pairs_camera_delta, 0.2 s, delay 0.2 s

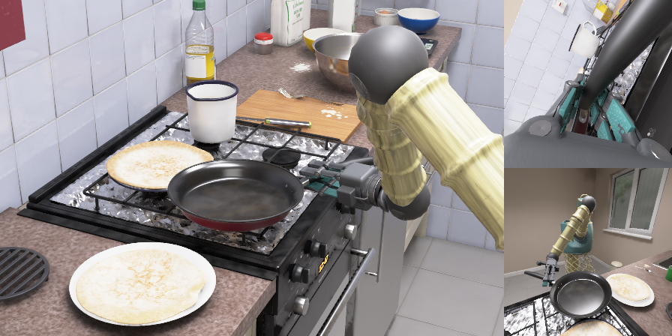R 133 15 1790, -75 -19 64, 21 84 50, 22. Camera 904, 1 -89 -45

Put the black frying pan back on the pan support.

position x=+3 y=+4 z=-7 rotation rx=-0.3 ry=-0.8 rz=+1.8 grip=-22
